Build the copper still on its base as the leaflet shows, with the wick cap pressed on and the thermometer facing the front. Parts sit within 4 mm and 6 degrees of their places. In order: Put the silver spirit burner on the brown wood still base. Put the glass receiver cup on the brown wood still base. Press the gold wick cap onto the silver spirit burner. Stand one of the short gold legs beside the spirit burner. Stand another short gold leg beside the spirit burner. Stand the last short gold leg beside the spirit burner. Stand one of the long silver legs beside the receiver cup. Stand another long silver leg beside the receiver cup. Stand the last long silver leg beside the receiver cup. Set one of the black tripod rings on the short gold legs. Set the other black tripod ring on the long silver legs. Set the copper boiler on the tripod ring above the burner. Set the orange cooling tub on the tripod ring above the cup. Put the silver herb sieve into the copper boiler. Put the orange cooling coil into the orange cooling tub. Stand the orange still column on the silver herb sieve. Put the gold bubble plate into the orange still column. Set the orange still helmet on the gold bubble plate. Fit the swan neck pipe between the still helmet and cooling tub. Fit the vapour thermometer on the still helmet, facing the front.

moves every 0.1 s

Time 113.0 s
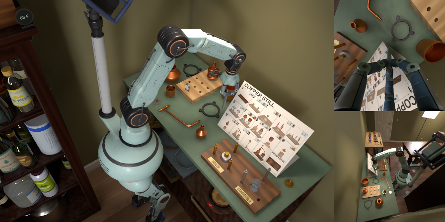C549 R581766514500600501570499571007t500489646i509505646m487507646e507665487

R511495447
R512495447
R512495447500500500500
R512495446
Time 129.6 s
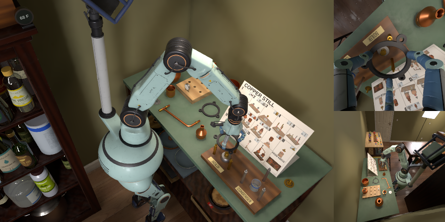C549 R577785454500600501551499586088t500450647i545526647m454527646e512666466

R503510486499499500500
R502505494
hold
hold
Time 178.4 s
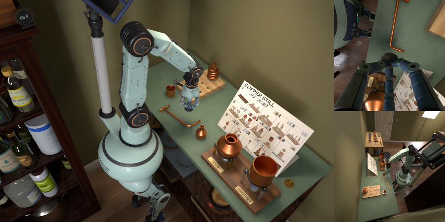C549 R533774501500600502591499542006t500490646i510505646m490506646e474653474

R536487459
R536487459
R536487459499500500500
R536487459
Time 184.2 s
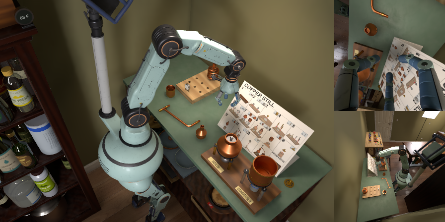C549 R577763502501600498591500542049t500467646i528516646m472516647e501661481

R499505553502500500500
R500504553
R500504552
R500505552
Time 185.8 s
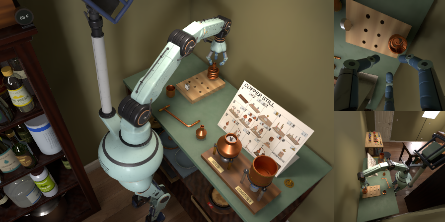C549 R576773592501600500591499542049t500467646i528516646m472516647e518695526

R500514528
R501514518
R501508509
R500503503
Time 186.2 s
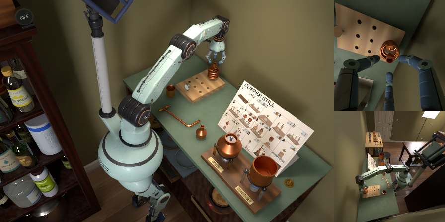C549 R576777599501600500591499542049t500467646i528516646m472516647e520705533

hold
hold
R501509500t500504500i496498500m504498500
R502518501
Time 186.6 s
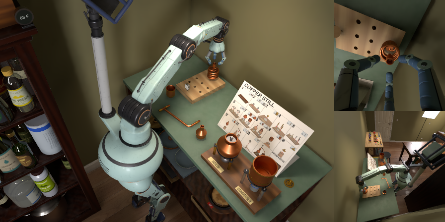C549 R576780599501600501591499542046t500469646i527515646m473516647e520705533

R502520501t500504500i496498500m504498500
R501516500t500504500i496498500m504497500
R500509500t500504500i496498500m504497500
R500503500t500504500i496498500m504497500
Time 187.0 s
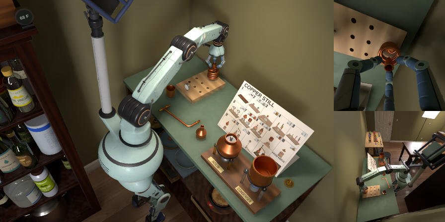C549 R576786600501600501591499542035t500474646i522513646m478512647e520708533

Rt500504500i496497500m504498500
Rt500504500i496497500m504498500
Rt500504500i496497500m504498500
Rt500504500i496498500m504498500
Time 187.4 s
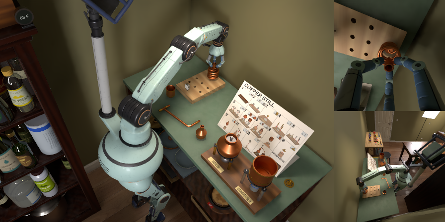C549 R576786600501600501591499542026t500478646i518510647m482510647e520708533

Rt500504500i496498500m504498500
Rt500504500i496498500m504498500
Rt500504500i496498500m505497500
Rt500499500i499500499m501499499
Rt500506497i491495495m510494495
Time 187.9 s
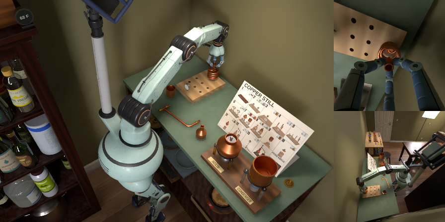C549 R576786600501600501591499542019t500482647i514508647m485509648e520707533

Rt500514493i482490489m518489488
Rt500519490i477486485m524487484
Ri478487485
R500498500t500515492i482490488m519489488
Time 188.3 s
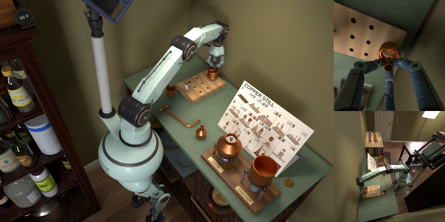C549 R576786600501600501591499542015t500483646i513507646m487508646e520708533

R500491500t500512494i485492491m516491491
R500482500
R500472499
R500464497t500513494i483490490m517490490
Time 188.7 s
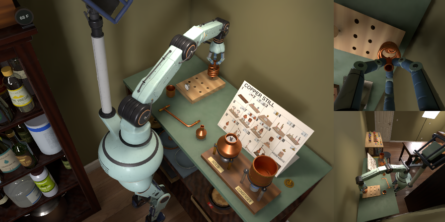C549 R576779600501600501591499542015t500483646i513507646m487508646e520706533

R502458490500500501500t500515493i481489488m519488488
R503455480t500517491i479488486m521487485
R505459468t500518491i478488486m522487485
R506465459
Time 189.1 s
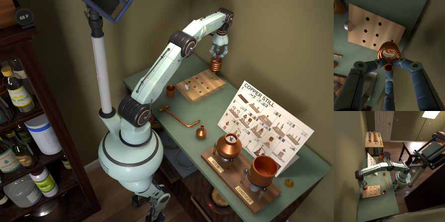C549 R578761591501600501591499542015t500483646i513507646m487508646e519695526

R507473453i478488485
R507478450
R507483449
R507486448
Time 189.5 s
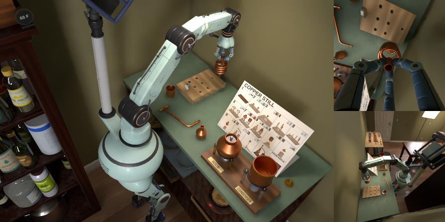C549 R581751570501600501591499542015t500484646i513507646m487508646e515680512

R508488447
R508489447
R508490448
R508490447
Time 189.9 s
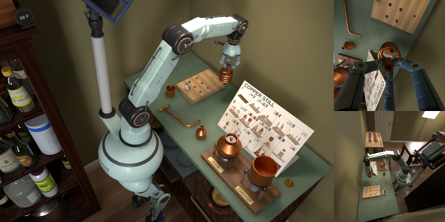C549 R585746547500600501591499542015t500484646i513507646m487508646e512671499

R508489447
R508489446
R508490446499499500500
R508490447
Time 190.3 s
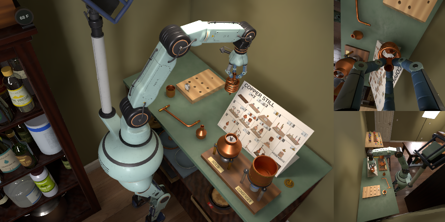C549 R589742523501600501591499542015t500484646i513507646m487508646e509666489

R508490448
R508490448
R508490447
R508490447
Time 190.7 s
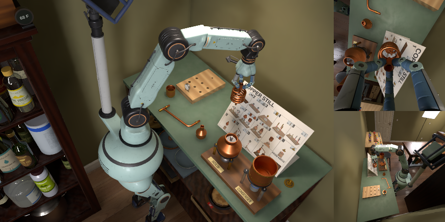C549 R592738500500600501590499543015t500484646i513507646m487508646e508664481

R508490447
R508490447
R508489447
R508489447
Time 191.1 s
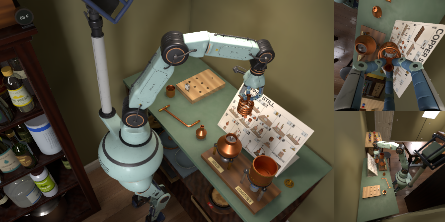C549 R596733477500600501590499543015t500484646i513507646m487508646e509664473

R508490447
R508491448
R509491448
R508491448500500500500
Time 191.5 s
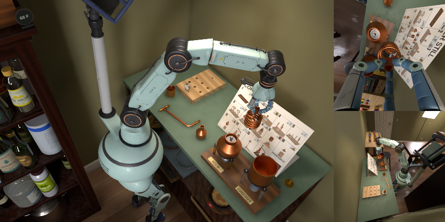C549 R600729453500600500590500543015t500484646i513507646m487508646e513666466

R508491447t500518490i479487486m521486486
R508491447
R508492446
R508494446
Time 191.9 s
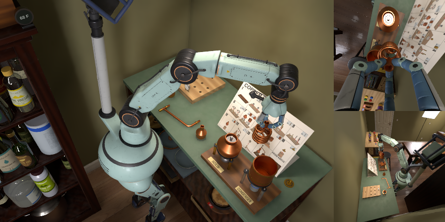C549 R603725430500600501590500543015t500483646i513507646m487508646e521672455

R508498446
R508505450
R506523466
R503541484
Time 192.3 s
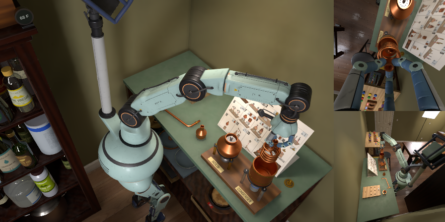C549 R607729410500600501590500543015t500484646i513507646m487508646e528681444

R500546496
R500541500
R500533501
R500525501
